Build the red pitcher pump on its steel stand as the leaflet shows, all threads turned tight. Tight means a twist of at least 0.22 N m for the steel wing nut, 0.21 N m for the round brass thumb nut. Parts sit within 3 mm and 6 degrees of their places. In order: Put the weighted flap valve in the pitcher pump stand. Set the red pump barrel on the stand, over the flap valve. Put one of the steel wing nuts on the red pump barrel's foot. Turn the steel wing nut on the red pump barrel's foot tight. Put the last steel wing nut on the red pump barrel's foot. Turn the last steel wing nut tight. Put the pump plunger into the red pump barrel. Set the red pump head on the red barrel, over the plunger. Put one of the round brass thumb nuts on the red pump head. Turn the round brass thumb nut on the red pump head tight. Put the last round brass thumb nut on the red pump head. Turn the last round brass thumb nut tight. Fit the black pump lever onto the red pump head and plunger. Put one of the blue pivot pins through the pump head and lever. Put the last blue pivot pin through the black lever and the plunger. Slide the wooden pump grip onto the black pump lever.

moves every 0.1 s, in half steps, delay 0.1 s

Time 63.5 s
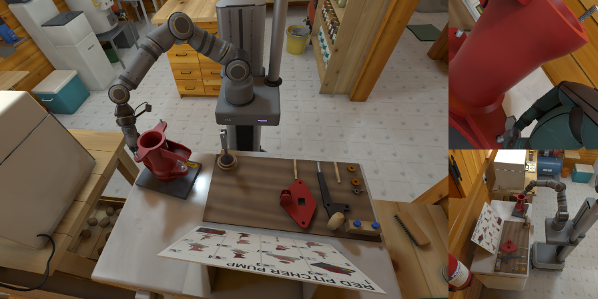C551 R410650370500600500515500401003t514528604i513551605m505538552e453577450

R500506496
R498512495
R498516493
R500514496498500499500
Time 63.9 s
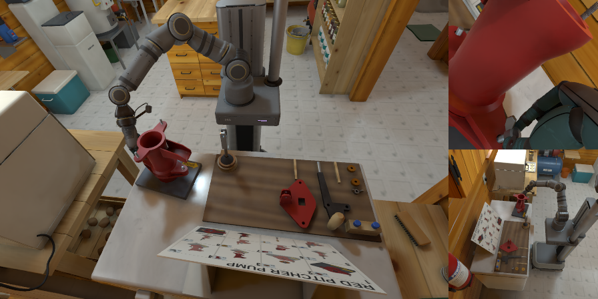C551 R410652370500600500515500401003t514528604i513551605m505538552e452577450

R501512498
R501512498
R501514498
R501514498
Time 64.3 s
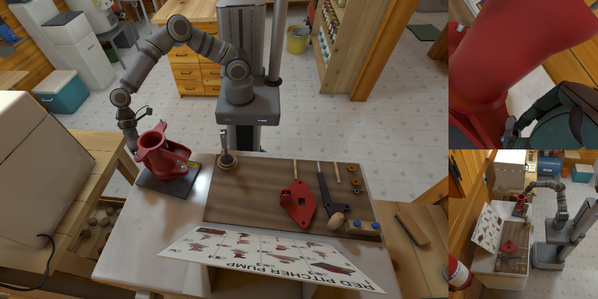C551 R410654369501600499515499401003t514528604i513551605m505538552e451579449

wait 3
Rt500507498i501493498
Rt500501500i500499500
Rt500499500i500501500
Rt500498500i500502500
Rt500498500i500502500
